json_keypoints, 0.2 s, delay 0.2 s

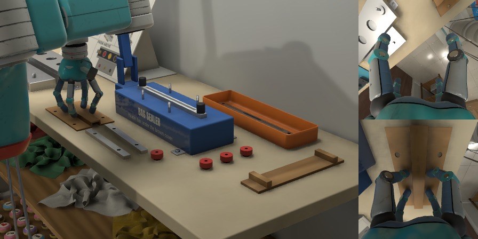R 380 116 20, -2 0 -100, -64 76 1, 51, tips 0 -32 123, 32 0 123, 0 32 123, -32 0 123. L 339 336 190, 0 0 -100, 0 -100 0, 126, tips 0 73 123, 73 0 123, 0 -73 123, -73 0 123. Camera -275 -1090 495, 58 73 -35, 78 -63 -2
{"right": {"points": [382.3, 116.0, 139.8, 403.3, 89.1, 19.4, 357.4, 143.5, 20.3], "thumb": [0.0, -32.1, 123.2], "index": [31.9, 0.0, 123.3], "middle": [0.0, 32.5, 123.4], "ring": [-32.2, 0.0, 123.2]}, "left": {"points": [339.5, 336.3, 310.0, 339.2, 263.3, 190.0, 339.2, 409.4, 190.1], "thumb": [0.0, 72.7, 123.1], "index": [72.8, 0.0, 123.1], "middle": [0.0, -72.8, 123.1], "ring": [-72.8, 0.0, 123.1]}}

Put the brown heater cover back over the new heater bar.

{"right": {"points": [381.9, 116.0, 136.0, 397.7, 95.3, 15.7, 362.2, 137.4, 16.3], "thumb": [0.0, -23.7, 123.2], "index": [23.9, 0.0, 123.3], "middle": [0.0, 23.1, 123.4], "ring": [-24.4, 0.0, 123.1]}}
